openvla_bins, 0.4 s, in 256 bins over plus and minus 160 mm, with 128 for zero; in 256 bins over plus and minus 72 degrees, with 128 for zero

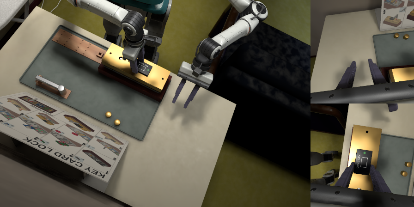R -73 -165 1012, -1 37 93, -41 85 -34, 50. L 106 -6 995, -34 73 59, -92 -40 -3, 41. Base. Camera 1044, 16 -30 -94

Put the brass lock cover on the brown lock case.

127 130 135 128 128 128 75 128 128 128 128 128 128 82 128 128 128
